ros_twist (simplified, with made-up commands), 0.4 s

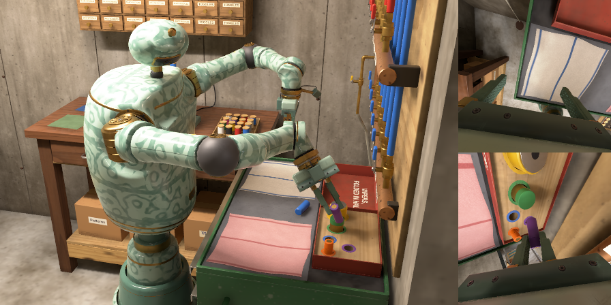R 592 -198 125, 56 -36 -74, 82 38 44, 21. L 423 261 140, 0 0 -100, 0 -100 0, 110. Base. Camera 588 -1311 771, -21 89 -41, 97 23 -1

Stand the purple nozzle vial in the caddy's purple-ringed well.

right_twist: {linear: {x: 0.051, y: -0.039, z: 0.008}, angular: {x: -0.55, y: 0.25, z: 0.37}}
right_gripper: {position: 0.019}
left_twist: {linear: {x: 0.000, y: 0.000, z: 0.000}, angular: {x: 0.00, y: 0.00, z: 0.00}}
left_gripper: {position: 0.110}
cmd_vel: {linear: {x: 0.000, y: 0.000}, angular: {z: 0.000}}
